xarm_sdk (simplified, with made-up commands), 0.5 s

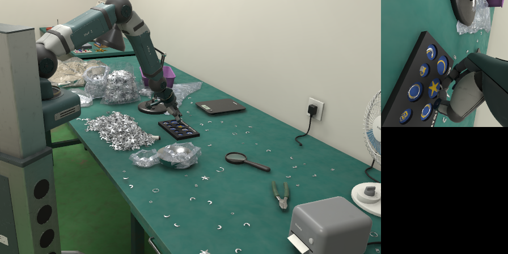R 645 -210 28, 9 -57 -82, 88 43 -21, 1, tips 18 34 107, 19 56 108, 7 44 67. Base. Camera -850 -986 715, 83 40 -39, 45 -89 5
arm.set_servo_cartesian([644.5, -209.9, 28.3, -165.9, 32.5, 124.0])
arm.set_gripper_position(10)
arm.move_thumb(17.7, 33.7, 106.6)
arm.move_index(18.6, 55.8, 107.8)
arm.move_middle(6.8, 43.9, 66.8)
base.move(0.0, 0.0, 0.0)

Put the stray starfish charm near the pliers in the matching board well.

arm.set_servo_cartesian([644.2, -209.0, 18.4, -165.3, 33.2, 125.5])
arm.set_gripper_position(0)
arm.move_thumb(16.9, 34.8, 105.5)
arm.move_index(18.6, 54.3, 107.3)
arm.move_middle(6.8, 44.0, 66.1)
